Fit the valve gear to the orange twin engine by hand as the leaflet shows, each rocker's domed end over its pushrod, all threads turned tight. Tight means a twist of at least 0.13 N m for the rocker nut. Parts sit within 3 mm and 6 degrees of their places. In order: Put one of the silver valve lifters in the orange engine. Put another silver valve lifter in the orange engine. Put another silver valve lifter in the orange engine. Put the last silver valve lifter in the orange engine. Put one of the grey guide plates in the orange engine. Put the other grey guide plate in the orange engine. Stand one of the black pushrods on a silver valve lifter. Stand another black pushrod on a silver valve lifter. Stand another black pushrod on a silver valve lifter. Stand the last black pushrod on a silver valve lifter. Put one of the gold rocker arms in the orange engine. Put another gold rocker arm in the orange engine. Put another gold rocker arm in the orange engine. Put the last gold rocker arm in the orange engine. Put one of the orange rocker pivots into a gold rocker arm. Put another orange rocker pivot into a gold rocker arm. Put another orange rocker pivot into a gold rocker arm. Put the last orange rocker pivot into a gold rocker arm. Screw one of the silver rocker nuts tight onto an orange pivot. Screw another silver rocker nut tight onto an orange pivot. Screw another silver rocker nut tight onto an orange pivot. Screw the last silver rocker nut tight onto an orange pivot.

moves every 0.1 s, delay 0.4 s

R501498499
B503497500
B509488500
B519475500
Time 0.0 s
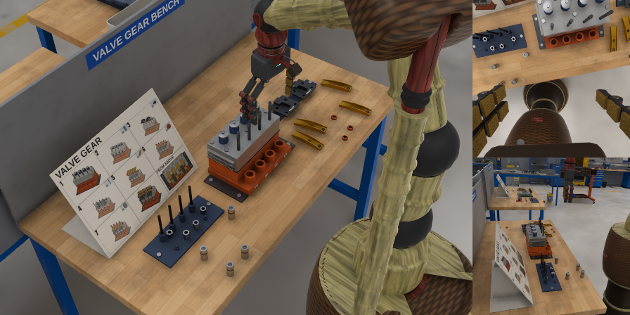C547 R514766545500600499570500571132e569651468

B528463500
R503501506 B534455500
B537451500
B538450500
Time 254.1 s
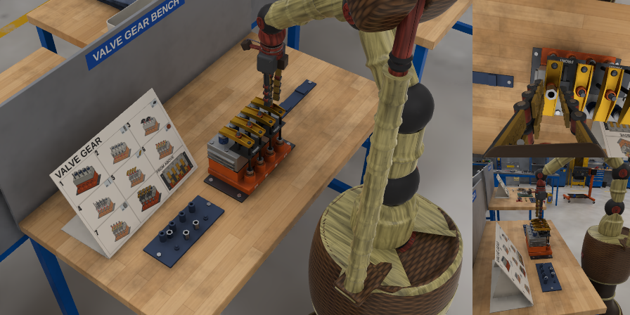C547 R516806602500600500457500410025e566680528

R501498499500437500500
R501498499500437500500
R501499499500437500500
R501499500500437500500
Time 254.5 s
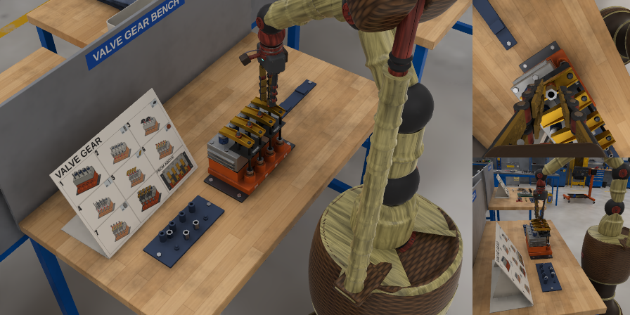C547 R516806602500600499541499409025e565680529

R501499500501437500500
R501498500501437500500
R501498499500437499500
R501498499500437499500
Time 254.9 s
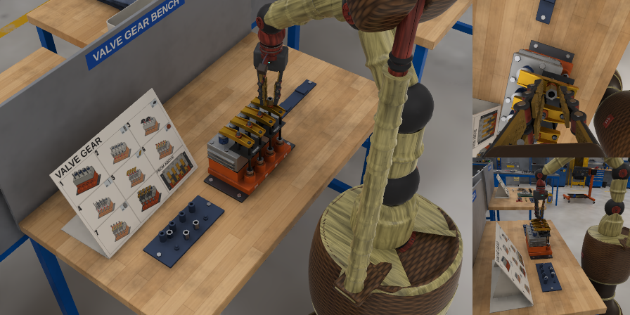C547 R516806602500600499599500484024e565680529

R501499499500437499500
R501499499500437500500
R501499499500437500500
R501498500501437500500
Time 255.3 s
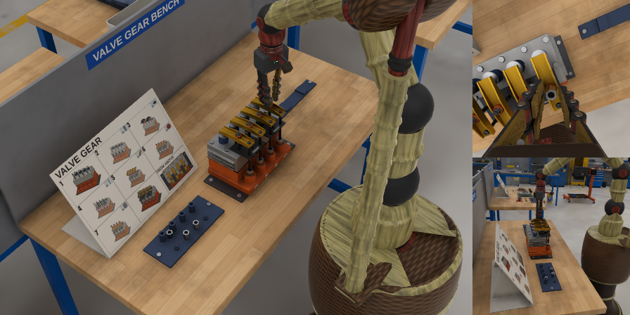C547 R516806602500600500576500565025e565680528

R501498500501437500500
R501498499500437500500
R501499499500437499500
R501499500500437500500
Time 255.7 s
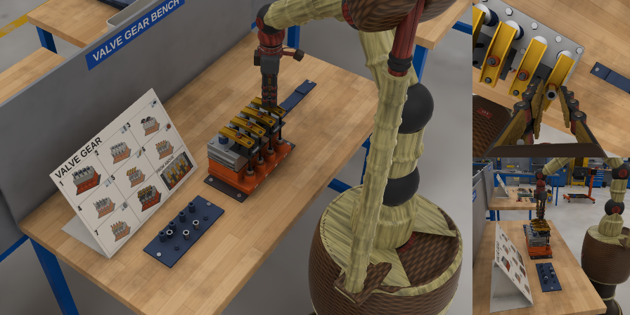C547 R516806602500600500499500600024e565680528

R501499500500450500500
R501498499500474500500
R501498499501492500500
hold
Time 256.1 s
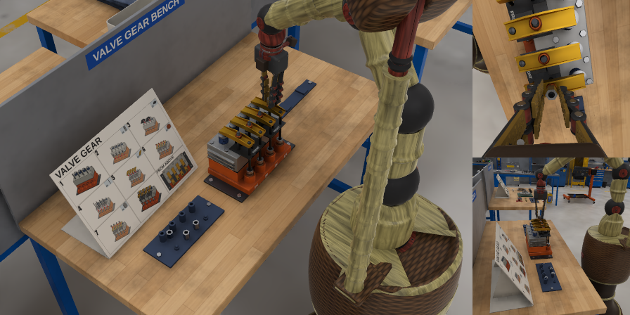C547 R516806602500600500423500563025e566680528

hold
R501499499500501500484
hold
hold
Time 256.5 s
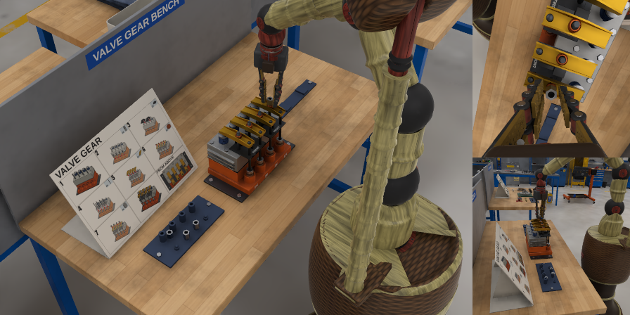C547 R516806602500600500403500523025e566680528

hold
hold
hold
hold
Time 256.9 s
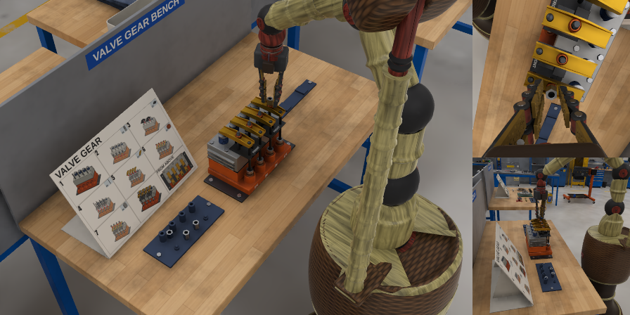C547 R516806602500600501403500523025e566680528

hold
R501498500500504500500
R501498500500524500500
R501498500500546501500
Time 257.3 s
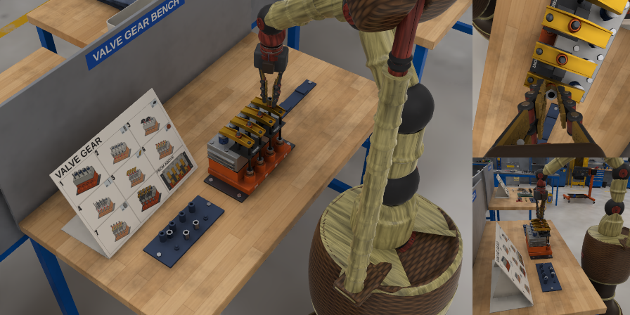C547 R516806602500600501403500523017e566680528

R501498500500560501500
R501498500500563501500
R501498500500563501500
R501498500500563501500
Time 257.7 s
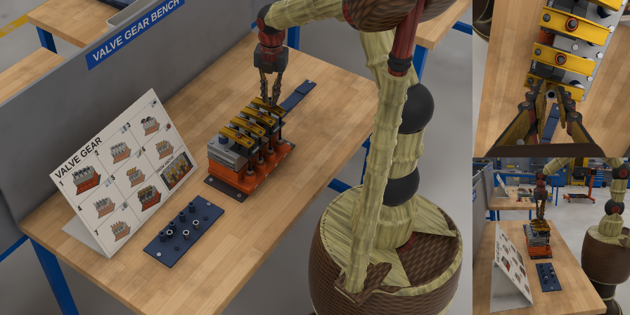C547 R516806602500600500404500527016e566680528

R501498500500563501500
R501498500500563501500
R501498500500563501500
R501498500500563501500
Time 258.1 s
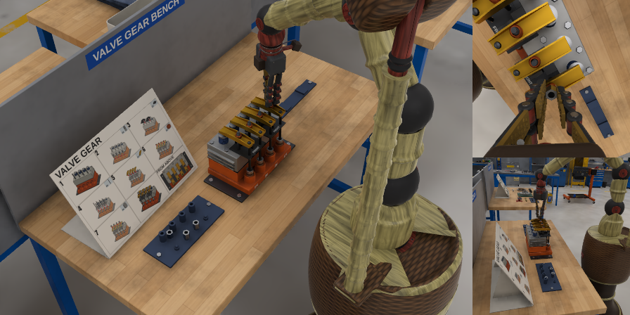C547 R516806602501600500454500589016e565680528

R501498500500563501500
R501498500501563501500
R501498500501563501500
R501498500500563501500
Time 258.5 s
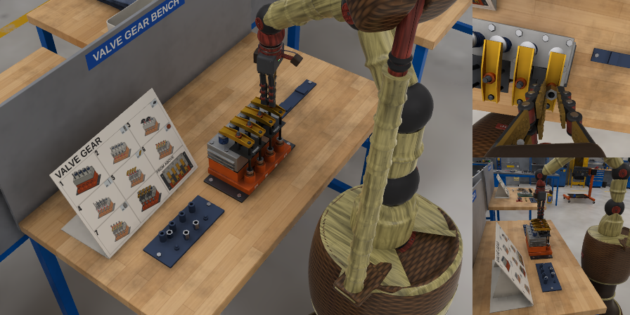C547 R516806602501600500548500588016e565680529

R501498500500563501500
R501498500500563501500
R501498500500563501500
R501498499500563501500
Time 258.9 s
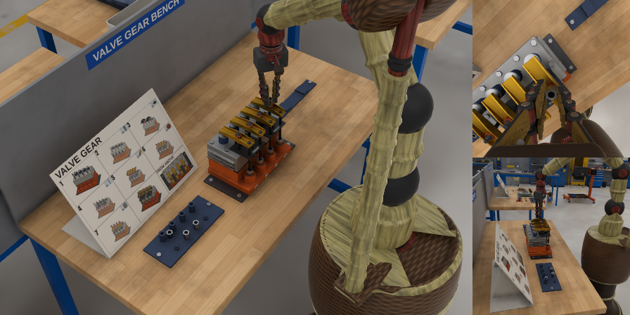C547 R516807602501600500598499520016e565680529

R501498499501563501500
R501498499501563501500
R501498499500563501500
R501498499500563501500
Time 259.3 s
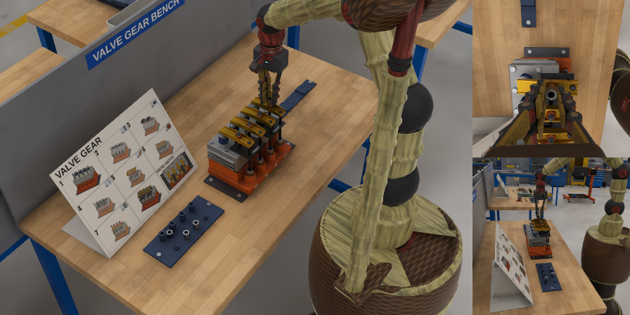C547 R516807602500600499584499446016e565680529

R501498499500563501500
R501498499500559500500
R501498499500539500500
R501498499500517500500
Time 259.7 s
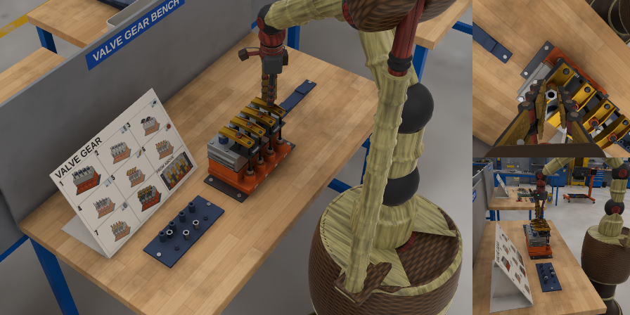C547 R516807602500600500502500400016e566680529

hold
hold
R501498499500499500510
R501498499500499500508
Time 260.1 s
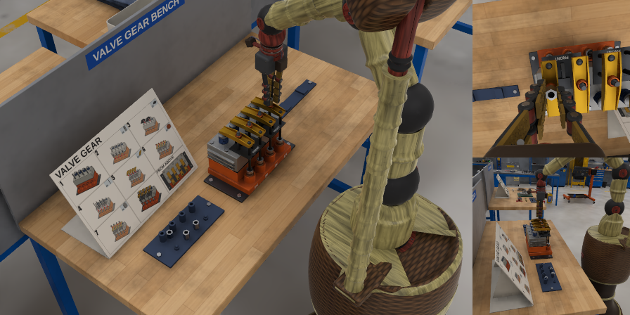C547 R516807602500600500433500426016e566680528

hold
hold
hold
hold
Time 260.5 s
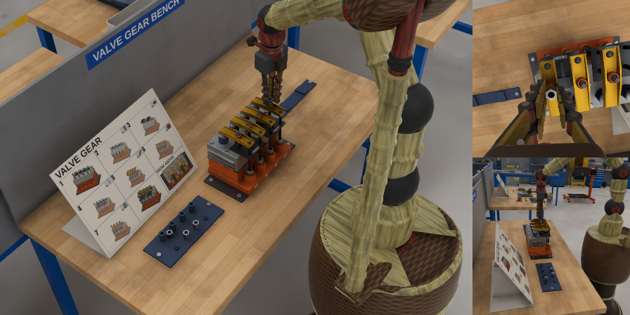C547 R516807602500600500431500428016e566680528

R501499500500496500500
R501499500500476500500
R501499500500454500500
R501498499500440500500
R501498499500437500500
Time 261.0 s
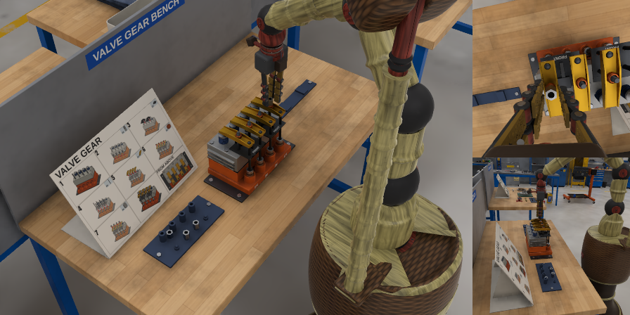C547 R516807602500600500431500427024e566680528

R501498499500437500500
R501499500500437500500
R501499500501437500500
R501499499501437500500
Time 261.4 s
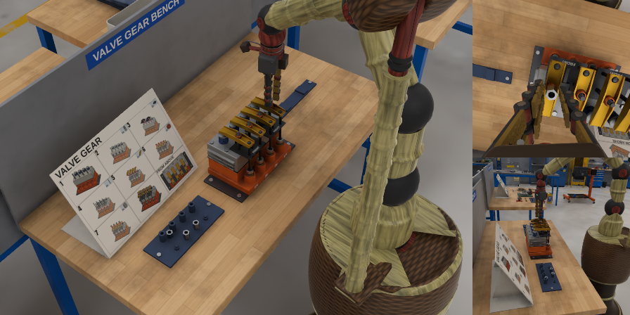C547 R516807602500600500477500403024e566680529

R501498499500437499500
R501498499500437499500
R500498500500437500500
R501499499500437500500
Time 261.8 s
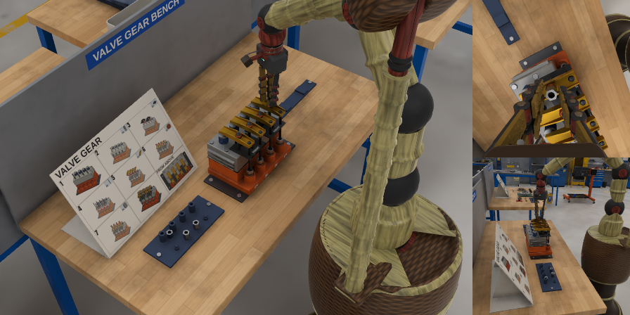C547 R516807602500600499551499414024e566680529

R501498499500437500500
R501499499501437499500
R501498500501438500500
R501499499500438499500
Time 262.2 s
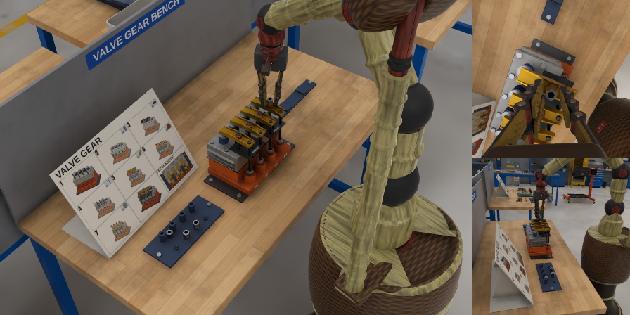C547 R516807602500600499600500494024e565680529

R501498500500437499500
R500499500500437500500
R501498500500437500500
R501498499500437500500
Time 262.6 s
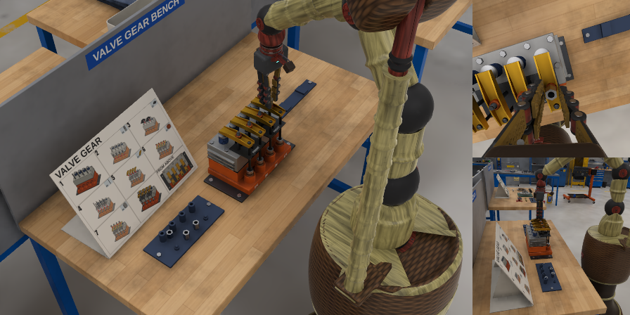C547 R516807602500600500569500573024e565680528

R501498499501437500500
R501499499501437500500
R501499499501437499500
R501499499500441499500
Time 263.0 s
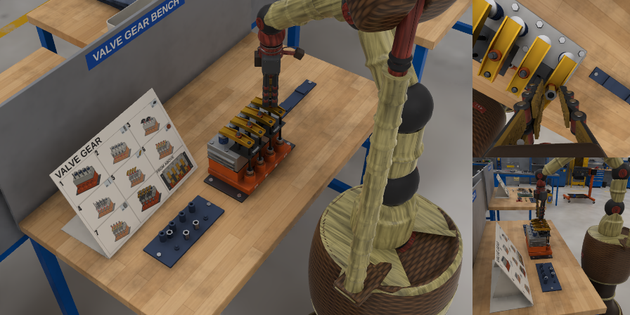C547 R516807602500600500500500600024e565680529

R501498499500461500500
hold
hold
R501499499500500500500
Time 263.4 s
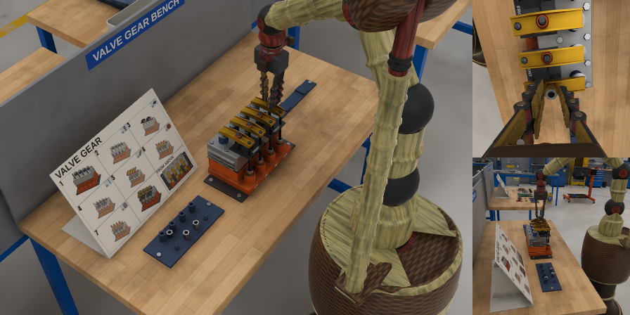C547 R516807602500600501416500555024e566680528

hold
hold
R501498500500500500484
hold
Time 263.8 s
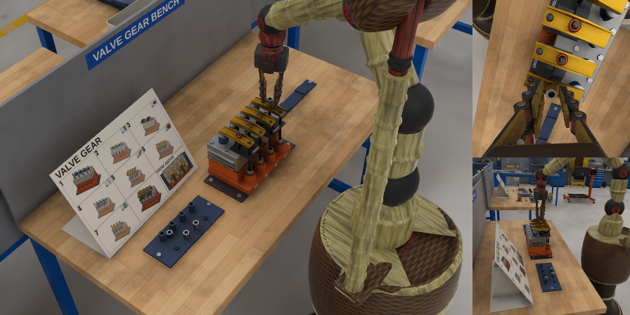C547 R516806602500600500403500523024e566680528

hold
hold
R500499499
hold
hold
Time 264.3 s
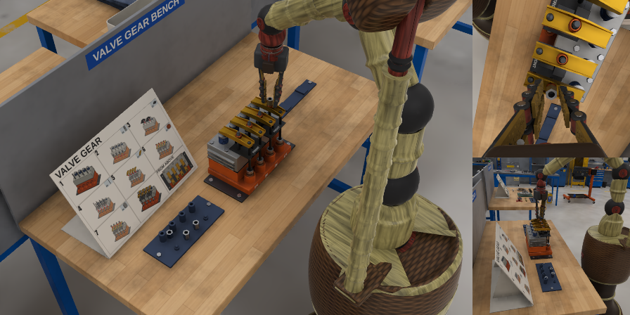C547 R516807602500600500403500523024e566680528

hold
R501499499500513500500
R501499499500537500500
R501499499500555500500
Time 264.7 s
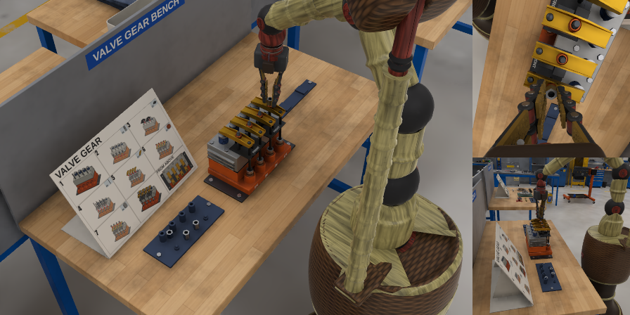C547 R516807602500600500403500523017e566680528

R501499499500562501500
R501499499500563501500
R501499499500563501500
R500499499500563501500
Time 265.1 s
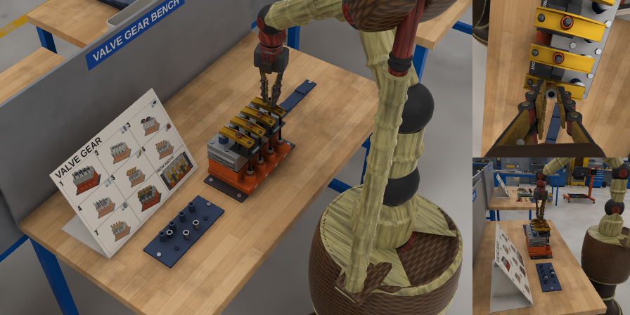C547 R516807602500600500406500534016e566680528

R500499500500563501500
R500499500500563501500
R501499500500563501500
R501499500500563501500
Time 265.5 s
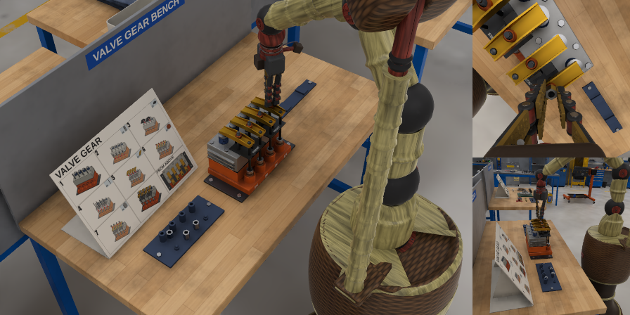C547 R516807602501600500474500597016e565680528

R501499500500563501500
R501499500501563501500
R501499500501563501500
R501499500501563501500
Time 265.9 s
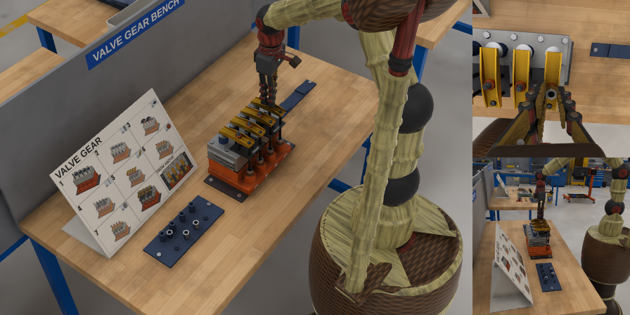C547 R516807602501600500557500582016e565680529

R501499500500563501500
R501499500500563501500
R501499500501563501500
R501499500501563501500
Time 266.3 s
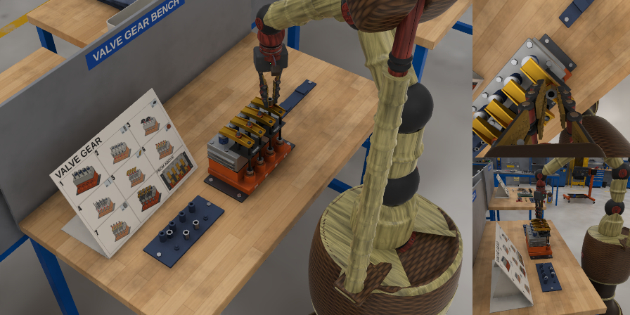C547 R516807602501600499598499519016e565680529

R502499500501563501500
R502499500500563501500
R502499500500563501500
R502499500500563501500
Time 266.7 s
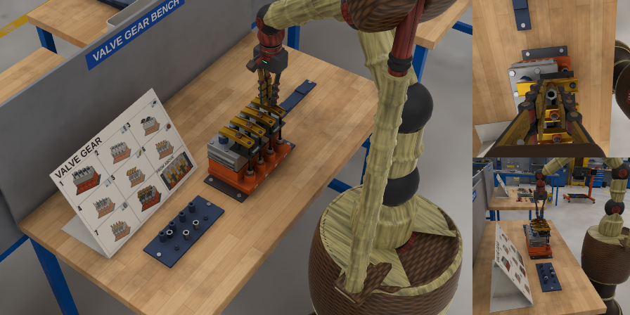C547 R516807602501600499571499429016e565680529

R502499499500563500500
R502499499500550500500
R502499499500526500500
R502499499500508500500
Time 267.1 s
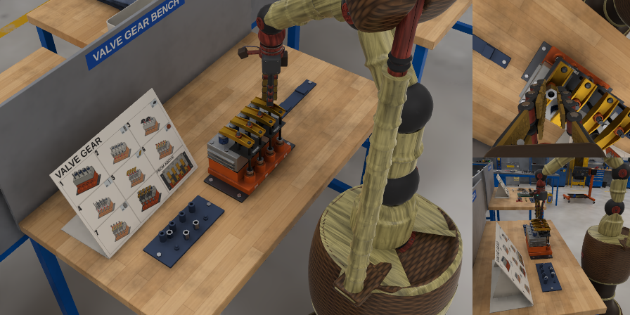C547 R516807602500600499502499400016e565680529

hold
hold
R501499499500499500510
R501499499500499500509
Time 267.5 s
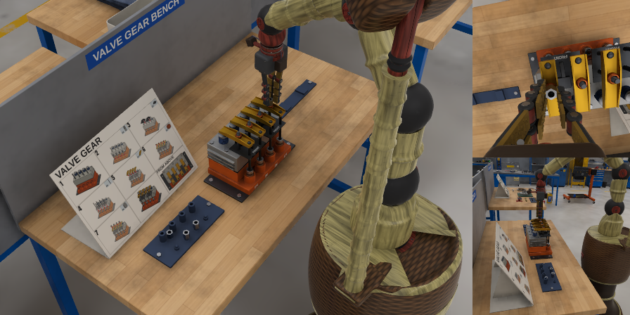C547 R516807602500600500431500427016e566680529

hold
hold
hold
hold
R501498500500496500500
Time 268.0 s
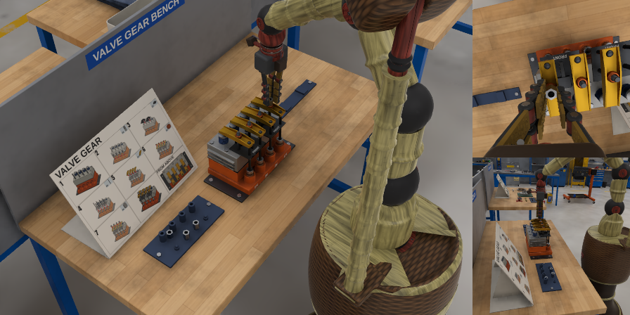C547 R516807602500600500431500428016e565680529

R501498500501477500500
R501498500501455500500
R501498499500443500500
R501498499500440500500
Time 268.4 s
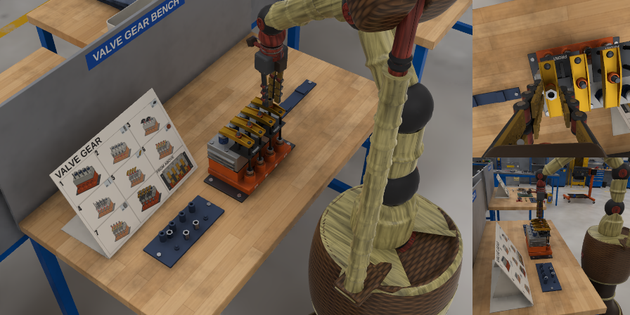C547 R516807602500600500431500428025e565680529

R501499499500440500500
R501499499500440499500
R501499499500440499500
R500498500500439500500
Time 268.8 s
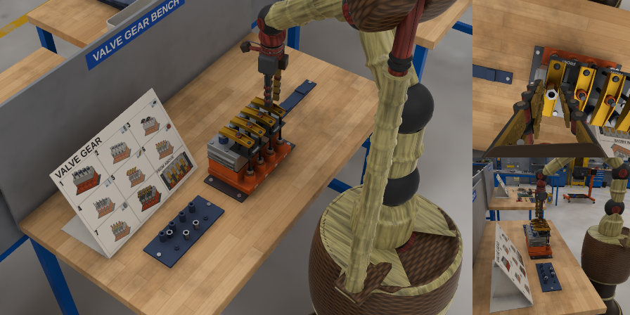C547 R516807602500600500475500403025e566680529

R501498500500439500500
R501498500500440500500
R501499499501440500500
R501499499500440500500
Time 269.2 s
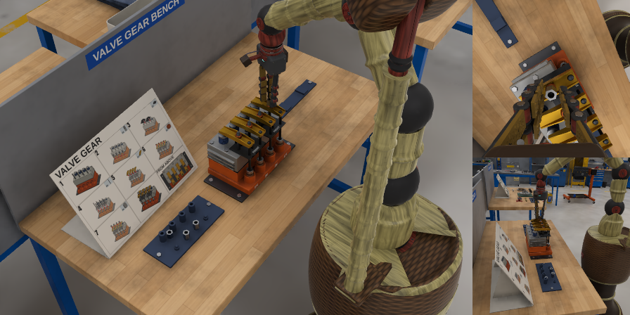C547 R516807602500600499545499411025e565680529

R501499499500440499500
R501498500500440499500
R500498500501440500500
R501498499500440500500
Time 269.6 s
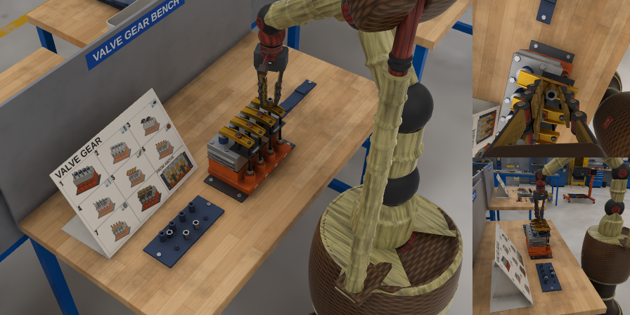C547 R516807602500600500599500485025e565680529

R501499499500440500500
R501499500500440500500
R501499500501440500500
R501498499501443499500
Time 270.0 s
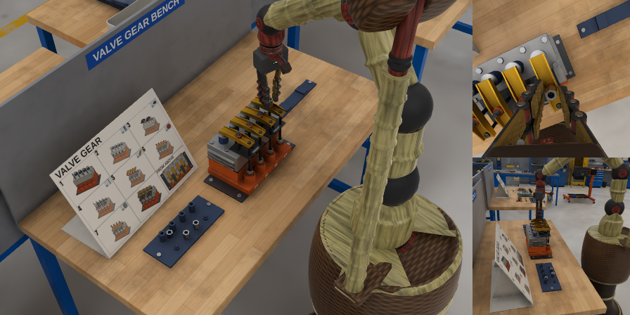C547 R516807602501600500578500563025e565680529

R501498499500462499500
R501498499500484500500
hold
hold
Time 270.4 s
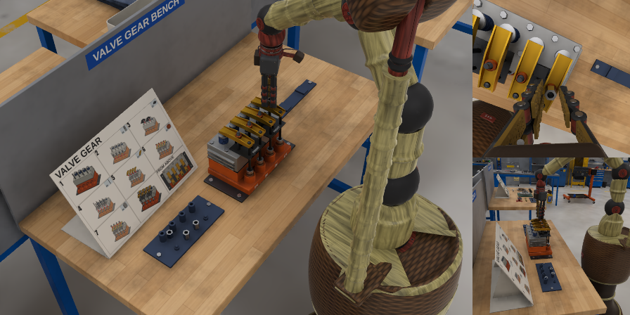C547 R516807602500600500506500600025e565680529

hold
R501499499500501500475
hold
R500499499500500500500
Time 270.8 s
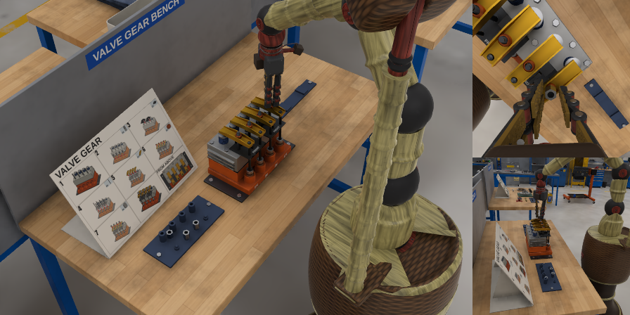C547 R516807602500600500472500596025e565680528

hold
R501498500
hold
hold
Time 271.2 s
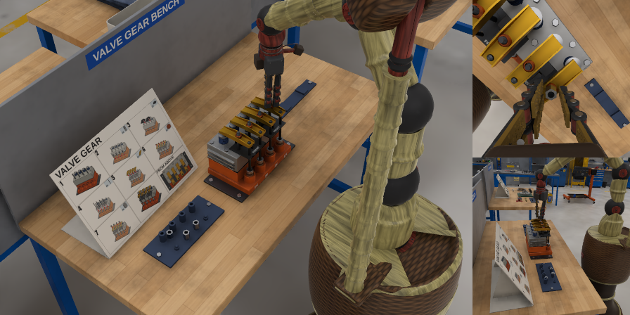C547 R516807602500600500473500596025e565680529

hold
hold
R501498500
R501498500500511500500
